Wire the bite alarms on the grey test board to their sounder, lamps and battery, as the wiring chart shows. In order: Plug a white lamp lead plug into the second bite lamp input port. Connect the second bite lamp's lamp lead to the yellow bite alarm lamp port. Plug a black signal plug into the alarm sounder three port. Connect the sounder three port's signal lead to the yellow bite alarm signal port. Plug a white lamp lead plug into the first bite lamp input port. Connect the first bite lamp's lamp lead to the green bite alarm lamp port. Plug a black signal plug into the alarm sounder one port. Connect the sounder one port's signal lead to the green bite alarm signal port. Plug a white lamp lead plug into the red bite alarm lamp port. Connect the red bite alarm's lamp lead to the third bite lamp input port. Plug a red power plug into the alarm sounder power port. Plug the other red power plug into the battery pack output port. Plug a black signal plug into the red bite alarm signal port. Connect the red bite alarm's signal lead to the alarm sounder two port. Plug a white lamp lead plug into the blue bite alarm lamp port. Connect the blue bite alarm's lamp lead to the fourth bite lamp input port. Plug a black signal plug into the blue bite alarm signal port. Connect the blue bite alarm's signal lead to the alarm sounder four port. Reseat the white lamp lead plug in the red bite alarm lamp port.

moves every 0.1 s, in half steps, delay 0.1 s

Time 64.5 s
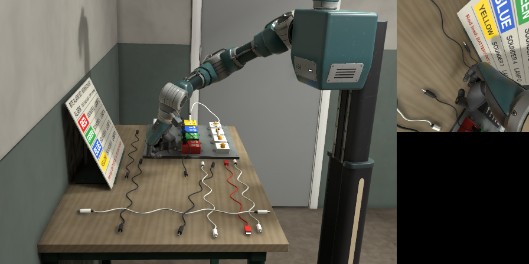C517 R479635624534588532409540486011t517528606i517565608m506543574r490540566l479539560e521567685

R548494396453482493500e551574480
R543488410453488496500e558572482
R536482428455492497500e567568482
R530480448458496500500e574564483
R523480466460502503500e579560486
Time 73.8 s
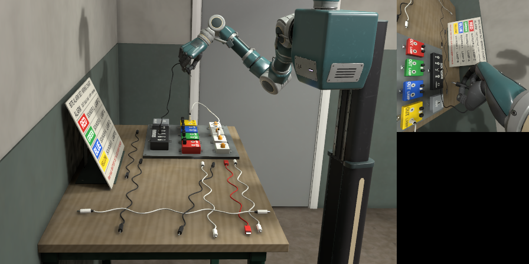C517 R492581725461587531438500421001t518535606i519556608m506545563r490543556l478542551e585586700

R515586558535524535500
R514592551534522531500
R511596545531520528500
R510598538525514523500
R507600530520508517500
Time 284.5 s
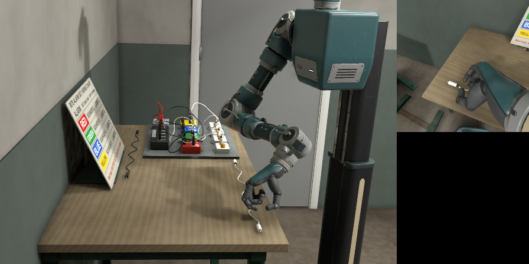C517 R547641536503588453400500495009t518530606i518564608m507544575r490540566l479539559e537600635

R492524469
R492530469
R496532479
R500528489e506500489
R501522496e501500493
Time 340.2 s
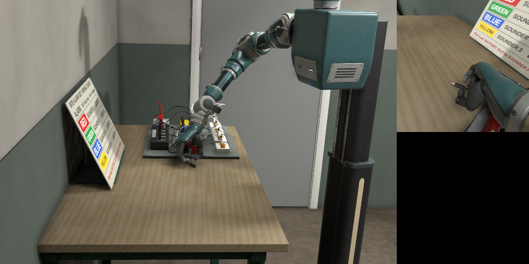C517 R500647642521592468416500445009t518529607i518564608m507543574r491540566l479539560e555551716

R506520494500500500500
R504514496
R501508496
hold
R503504497
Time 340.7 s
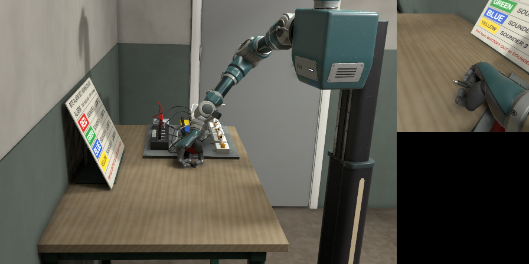C517 R501650641521592467416500445009t518530606i518564607m507543574r491540566l479539560e556556715

Rt499505500i500495500
hold
hold
Rt499502501i500496501
Ri500496501
Ri500498501
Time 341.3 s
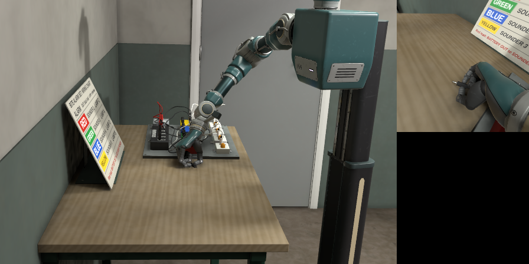C517 R501650641521592467416500445002t518534606i518559608m507543574r491540566l479539560e556556715

Rt500501499i501498499l500500499
Rt500504498i501495497m500500498r500500498l500500498
Rt500506497i501493496m500500497r500500497l500500497
Rm500500497
Ri501495498m500500497r500500497l501501497
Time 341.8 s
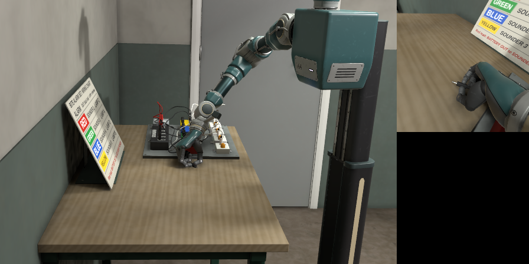C517 R501651641521592467416500445000t518535605i519556607m507543571r491540563l479539557e556556715

Ri501495498m500500497r500500497
hold
Rm500500497r499500497l500500498
hold
R503494497i501494498m500500497r500501497l500500498
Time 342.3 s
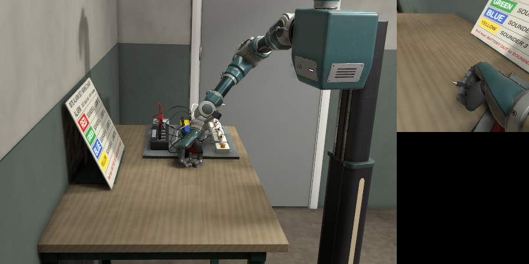C517 R501651641521592467416500445000t518535605i519556607m507543567r490540559l479540554e556556715

R503480497
R501458499501502501500t500505498i501495498m500501498r500501498l500501498
R500440503503502503500t500503499i501496498r499501499
R497422508506502503500i500497499m500501500r499502500l500501500
R494404511507504504500m500500501r500501501l500500501
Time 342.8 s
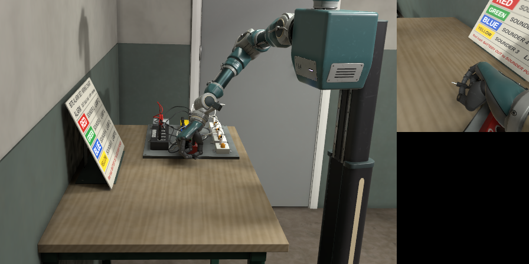C517 R500638643519593469416500447001t518534606i519556608m507544564r490542557l478541552e555544718

R493398516508510506500m500500502r500500502l500500502
R494402520507518504500i501496498m500500501r500500501
R493406524507526501500t500505498i501495497r500501500l501500500
R490406530507534501500i501494497m500501498r500501498l500500498e530412502
R487404535508538503500t500506498
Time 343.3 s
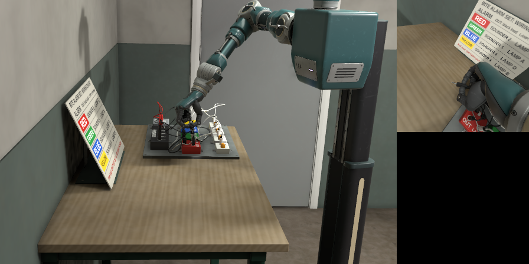C517 R497614649511596474408500461001t518535606i519556608m507544565r490542558l478541553e556521720

R486404540508542503500l500501499
R483408542508544500500t501507497i501494497m500500499
R480410545508544500500r500501499
R477412551511544500500
R474416554516544499500
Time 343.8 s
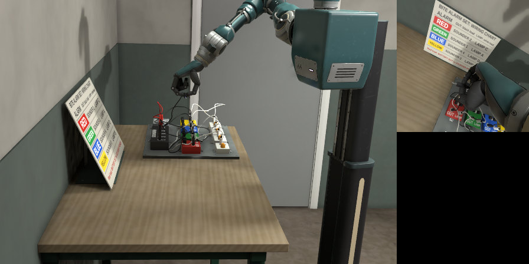C517 R491588662500598480400500501001t518535606i519556608m507545563r490543556l478542551e569502719

R470428561520540497500
R464450572525528494500
R462480578537514492500
R462514575548500489500t500504498i501496498l500500499
R464540566555490487500t500505498i501495497
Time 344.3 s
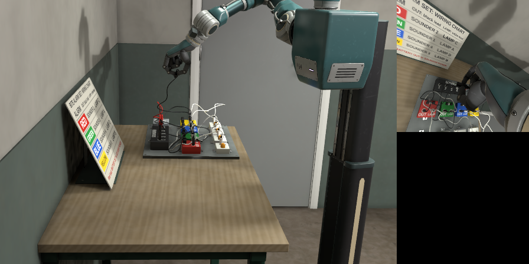C517 R482575682501600506404500526001t518535606i519556608m507545563r490543556l478542551e570495717

R469556559557484489500i501494497
R472564554558482490500t501506497
R474572551559480492500
R474580548559480495500
R477588548557482497500
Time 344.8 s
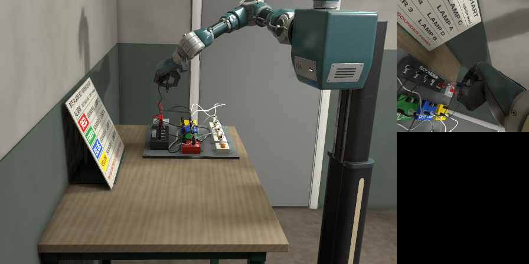C517 R473591701507582556401501511001t518535606i519556608m507545563r490543556l478542550e555516719

R480596542550486499500
R483602534540490500500
R486600525528492500500
R490588516518496501500
R496572507510498501500
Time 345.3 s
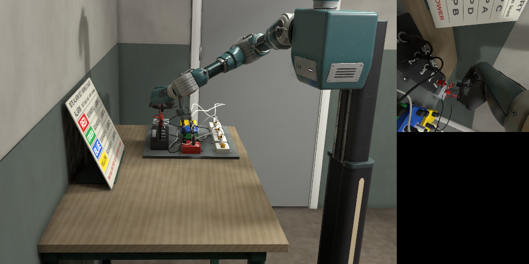C517 R468618713503556583400500503001t518535606i519556608m507545563r490543556l478542550e555557714

R499554501504500501500
R500534500i501495497
R501516499t500503498i501497498
Rt500502499m500500501r500499501l501499502
Rm500499502r500499502
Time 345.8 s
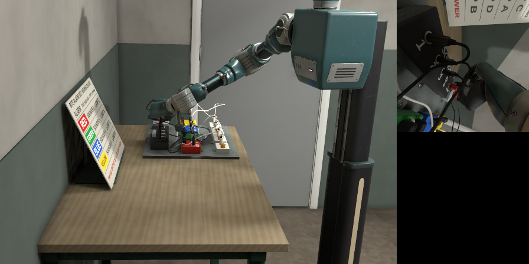C517 R467626714503555584400500503001t517534606i519556608m507545563r490543556l478542551e555563711

Rt500503499m500499503r500499503l501499502
Rl500499502
hold
hold
hold
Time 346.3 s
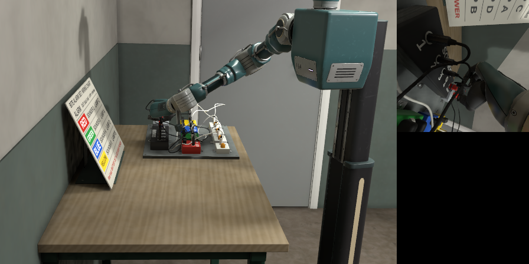C517 R467626714503555584400500503001t517534606i519556608m507544566r490542559l478540554e555563711

hold
R501496501
hold
hold
hold
R516496499
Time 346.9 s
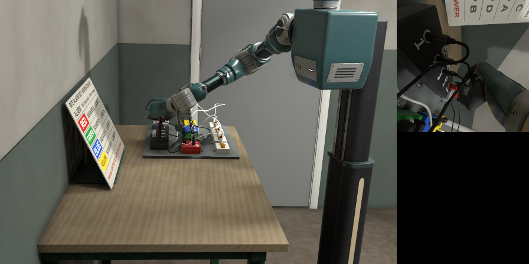C517 R467626714503555584400500503001t517534606i519556608m507544566r490542559l478540554e555563711

R525496500
R520496500
hold
hold
hold
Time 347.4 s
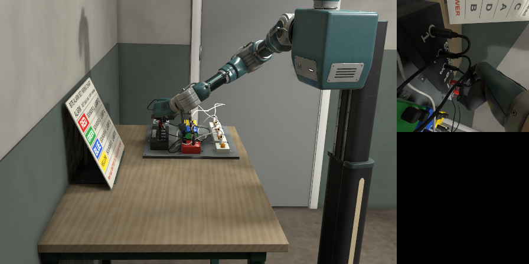C517 R470625714502555584400500503001t517534606i519556608m507544566r490542559l478540554e556561713

hold
R504506499500500503500
R503514500499498507500
R496516499496498510500
R490512499496498510500
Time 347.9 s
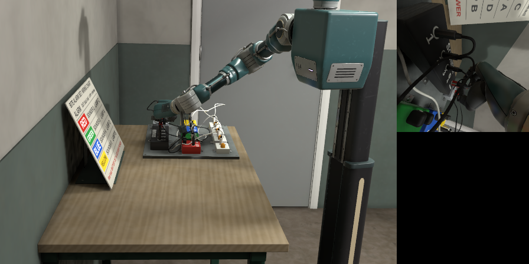C517 R469628714499556583400495502001t517534606i519556608m507544566r490542559l478540554e557562712

R486506497
R484502496
R490500496
R496500496
R500502497
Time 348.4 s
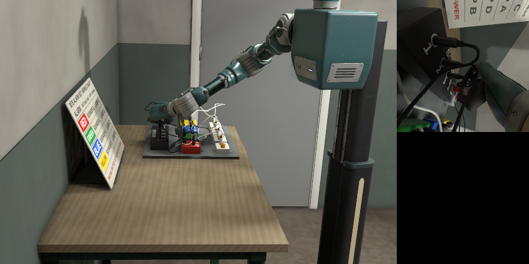C517 R466629714498557582400493502001t517534606i519556608m507544566r490542559l478540554e556565711

R501504499
R501504499
R501504499
R503502494
R504502493
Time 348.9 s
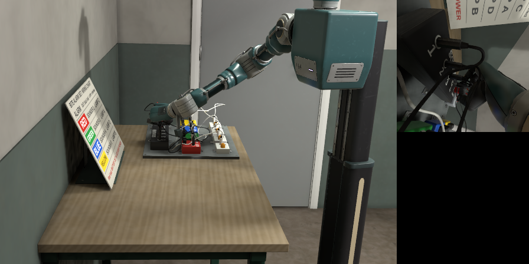C517 R466631714498557582400493502001t517534606i519556608m507544566r490542559l478540554e556566710

R504502490
R504502490
R504500493t501504498i500496498
Rt501505498i500495498m500500499r500500499l501501499
Rm500501498r500500498l501501498
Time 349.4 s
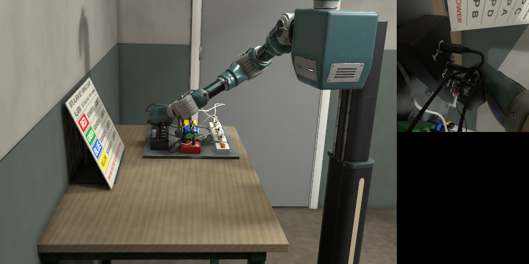C517 R466631712498557582400493502001t517534606i519556608m507544566r490542559l478540554e556567709

Rt501503499i501497499
Rt501504498i501496498
Rt501505498i501495498
hold
Rt501507497i501493497
R504504499t502514493i502487492m500500501r499500500l500500501
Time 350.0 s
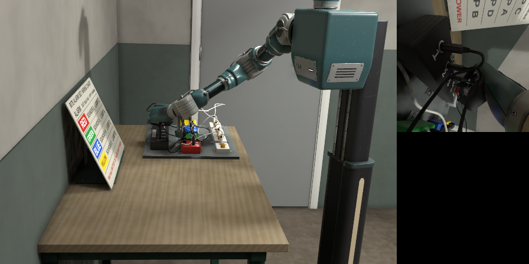C517 R466631712498557582400493502001t517534606i519556608m507545564r490542557l479541552e556567709

R504508499t503522487i504480486
R506512497t504525484i504478483m500500499l500501500
R506514497i504477482r500501499
R506514497t505524483l500500499
R506514497m500500499l500500499
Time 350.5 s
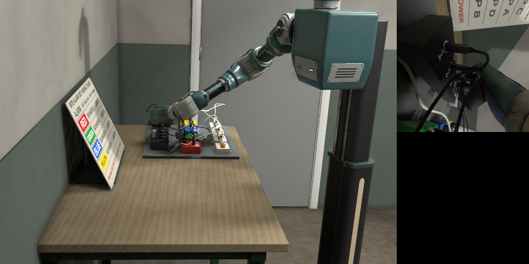C517 R466633712497557582400493502000t516536606i519557609m507545564r490542557l478542552e556568709

R506518497m500500499r500500499
R506520497
R507524499
R507526499
R506522497
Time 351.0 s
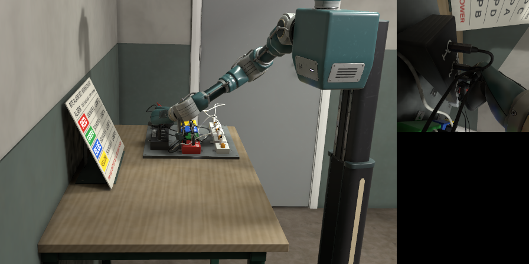C517 R467634712497557582400492502000t515537606i518557609m506545563r490543556l478542551e556569708

hold
hold
R506516497
R506510497
R504506499
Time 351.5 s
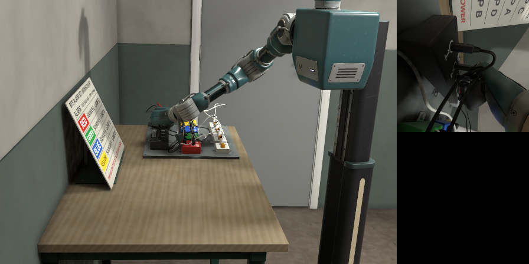C517 R467634712497557582400492502000t515537606i518557609m506545563r490543556l478542551e556569709

R503502497t506523485
Rt504517489i504483487m500500502r500499502l500499501
Rt503504498i501496495m500499507r500499504l501499502
Rt502494501i499507499m500499509r500497507l501498507
R503502497t502491502i499508499m500499508r500498507
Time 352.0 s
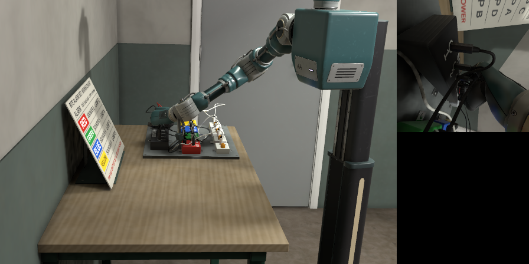C517 R467634712497557582400493502000t516536606i518558608m506544567r490542559l478541553e556569709

Rt502490502i499509500m500500507r500499505
Rt500496500i499504500l500499502
Rt500500499i500501500m500501504r500500502l500500501
R503496500i500499500l500500501
R501484493e494488506
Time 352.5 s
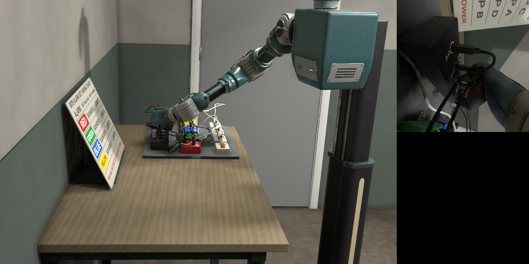C517 R467635712497557582400493502012t518528606i517566607m506544575r490540566l478539559e556569709

R501468487
R503450486500500500500
R506436492t499496500i499503500m500500498
R508428497499498496500t499490502i499509500
R511424500499498493500t498486503i498514503
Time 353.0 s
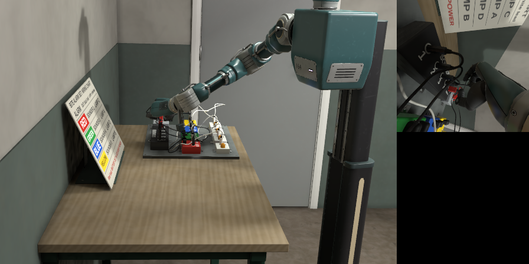C517 R467623710497557582400494501014t517526606i517568607m506544575r490540566l478539559e555563712

R518416501497496492500t497484510i498516511
R528412503494492491500t498486514i499514517
R545424503493490496500t502483513i500515513
R561442502492488497500t502482507i500513506e491310506
R574454503490484499500t500484501i500515499e506318489
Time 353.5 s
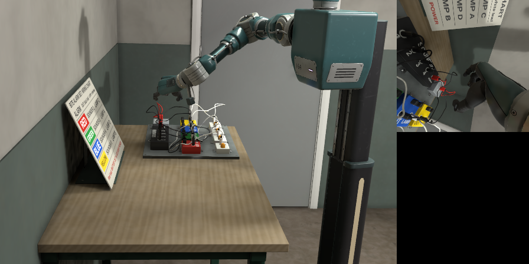C517 R475602710494561579400499494052t516501623i515593625m506544575r490540566l478539559e555532720

R589458510487484499500e521330473
R603468513486484497500t499495499e537352466
R607476515487482496500e547382465
R599484512487482496500e550414470
R585492509487486496500
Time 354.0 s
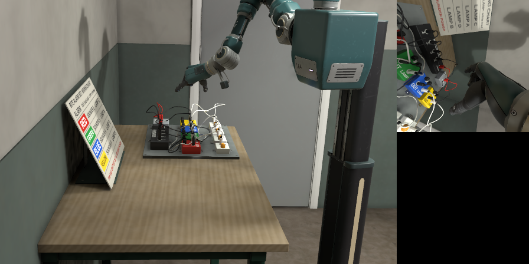C517 R499593713483569570403500477072t515488623i515606623m506544575r490540566l478539559e562490713

R566498504492490497500
R548498503494492497500
R530498502496494499500
R513500501499498499500
hold
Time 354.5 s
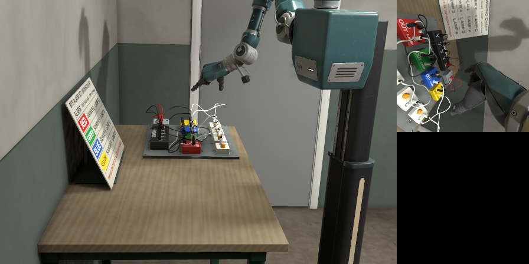C517 R513593714479574563405499469072t515488623i515606623m506544575r490540566l478539559e572480709

R500500497
hold
hold
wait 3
R499500499
hold
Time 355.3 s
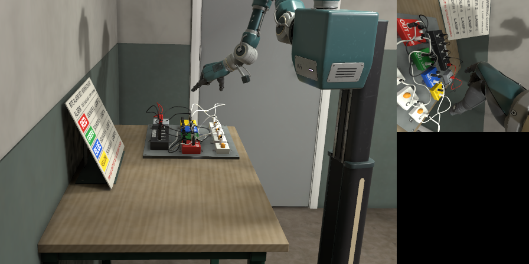C517 R513593714479574564405500469072t515488623i515606623m506544575r490540566l478539559e572480709

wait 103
R500500497
R496500493501498501500
R489502489500494503500
R479504482501492504500
R470504473503488506500
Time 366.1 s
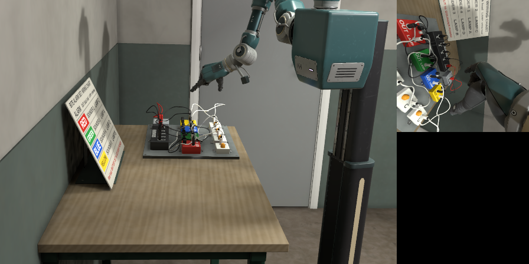C517 R511593712477574563406499466072t515488623i515606623m506544575r490540566l478539559e571482711

R462506465503486508500e480530514
R455506457504484513500e474538517
R449506449506480514500
R442504442506480517500
R438498435504480521500
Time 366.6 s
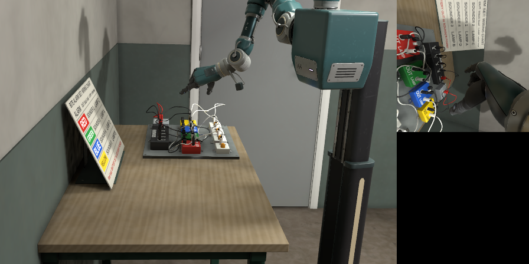C517 R498595701460568561413492452072t515488623i515606623m506544575r490540566l478539559e565493715

R438494429504480524500e473568518
R437488425504482527500e470574515
R437482422504486530500e472584514
R438472423503490534500e473590510
R442464430503496537500
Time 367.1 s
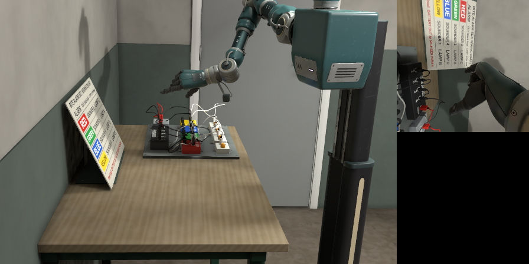C517 R481592684438555556424476439072t515488623i515606623m506544575r490540566l478539559e559510719

R449458438501502538500
R455450446501508538500
R463446460500514537500e492604489
R472446477498522535500e497606483
R483452497497530531500e503610475
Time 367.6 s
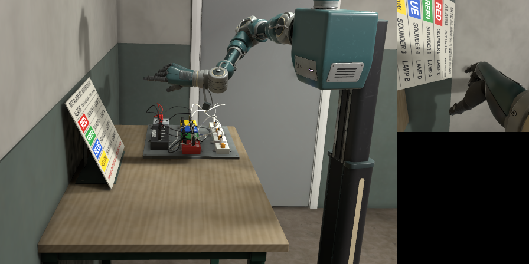C517 R465578668426528561434450443072t515488623i515606623m506544575r490540566l478539559e554545718

R493454510494536528500e506608466
R504466521491542520500e510606459
R513478530490546513500e514604452
R521492535489546506500e517598446
R527502535487544499500e519592439
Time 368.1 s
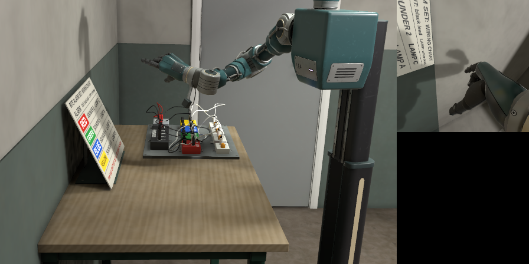C517 R465569673446520582430435470072t515488623i515606623m506544575r490540566l478539559e556569708

R530512533484544493500e517588432
R532524527482542487500e514580427
R535532521480536483500e514572424
R537536517480532480500e516564422
R538542513480530477500e514556421
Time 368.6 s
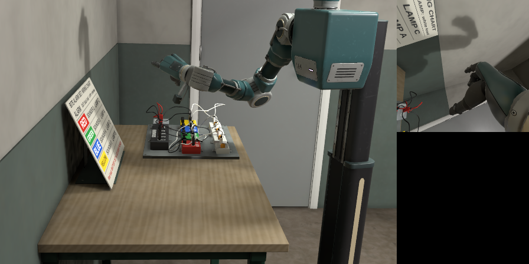C517 R474574682484537591420441510072t515488623i515606623m506544575r490540566l478539559e560592689

R540546506479528476500e512548421
R541548502477524474500e512542424
R541546499477522474500e512534427
R541544493479518476500e510526431
R538542490480514477500e510522436
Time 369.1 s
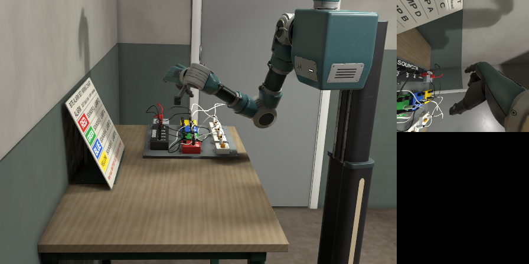C517 R487589684520557580416469543072t515488623i515606623m506544575r490540566l478539559e565606664

R535540487482512479500e510518442
R531536486483510480500e507512448
R528530486485508482500e504508456
R525524489487508484500e504506465
R520518489492506489500e503504472
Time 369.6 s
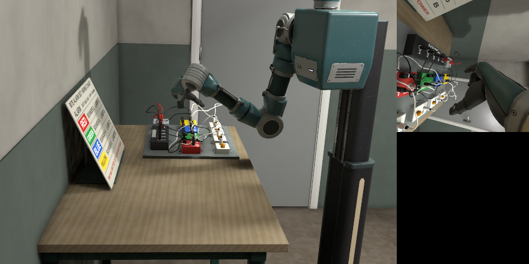C517 R496599681538563568417491554072t515488623i515606623m506544575r490540566l478539559e567610653

R514512492493502493500e503504480
R510508493496502496500e503502489
Re501500496
R504500499500500500500
R503498500
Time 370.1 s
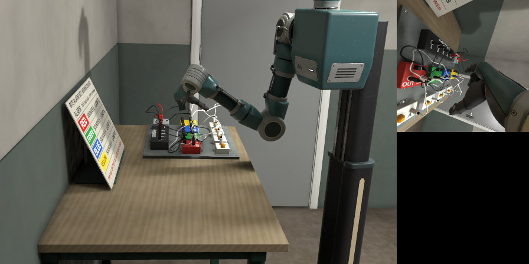C517 R499603679544564563418500557072t515488623i515606623m506544575r490540566l478539559e568610648

hold
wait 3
R504498499
hold
hold
hold
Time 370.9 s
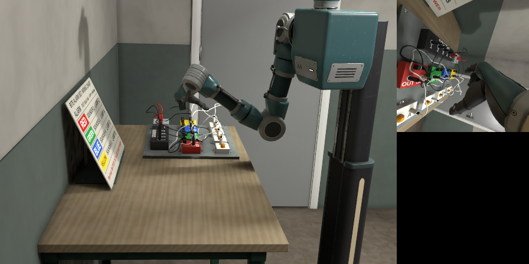C517 R499602679544564563418500557072t515488623i515606623m506544575r490540566l478539559e568610648

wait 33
R503518497501500499500t499510502i500489502
R503534497t499515501i500484501
R501524499501500499500t500515499i500483496
Rt500512493i500487489
Rt501512486i501488484
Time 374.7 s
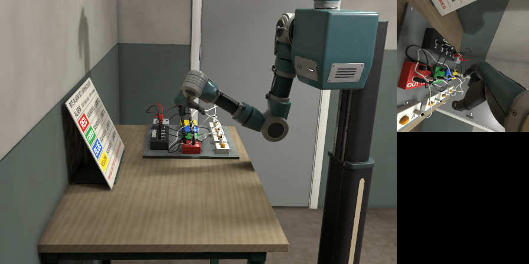C517 R499607679545563563418501557047t515504623i515587622m506544575r490540566l478539559e570611648

Rt501510485i501490488
Rt501510489i501490494
R504500499t501512495i501491499
Rt501510498i501494499
Rt501507499i501495499
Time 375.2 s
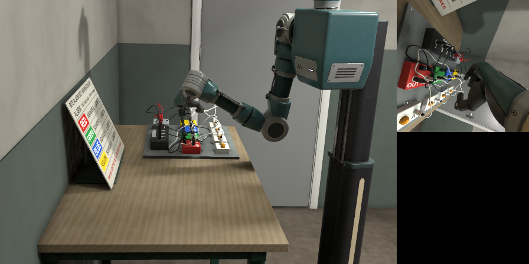C517 R499607679545563563418500557018t517523607i517569608m506544575r490540566l478539559e570611648

Rt500498499
Rt500505498i502490496m500500497r500501498l501500498
Rt500498500i500499500m500499500r500501500l501500500
Rt500502500
Rt500502500i499499501m500500501r500500501
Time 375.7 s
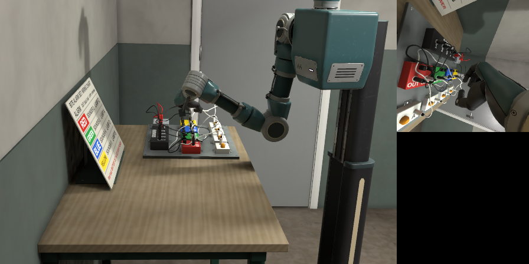C517 R499607679545563563418500557012t517526606i518563606m506543574r490541565l479539559e570611648

R501504499t501511497i502490496m500500497r500500497l500500498
R501534499504500499500t500501500i500500501m500501500r500499500l500500501
R503566497507500496500i499505502m500500501r500500501l500500501
R503572497507500496500t500496502
R503562497506500497500t500498501
